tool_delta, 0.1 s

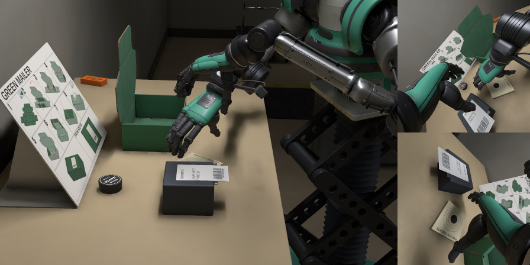R 9 601 1344, -17 98 13, -60 0 -80, 96, tips 15 -33 111, 21 125 111, 4 126 112, -12 126 109, -28 118 91. L 23 445 1253, -18 98 11, 83 21 -52, 85, tips 15 3 124, 21 -97 126, 4 -97 125, -13 -97 122, -28 -98 106. Base. Camera 1446, 1 39 92, 100 -2 0

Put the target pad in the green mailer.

R504500512500500500499t500504502i500494504m500495504r500495504l500494505 L500500500t500499500i500500500m500500500r500499500l500499499 B500500500
